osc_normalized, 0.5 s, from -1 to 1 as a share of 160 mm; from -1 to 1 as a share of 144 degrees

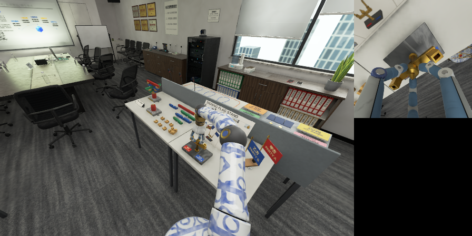R 644 -192 128, 0 -2 -100, -73 68 -2, 29, tips 0 -22 147, 20 11 147, -20 11 147. Base. Camera 25 128 799, 79 -21 -58, -26 -97 0

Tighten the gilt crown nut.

[0.002, -0.004, -0.003, -0.001, -0.004, -0.131, 0.84, 0.000, 0.050, -0.018, -0.061, -0.038, -0.028, 0.059, -0.032, -0.028, 0.000, 0.000, 0.000]
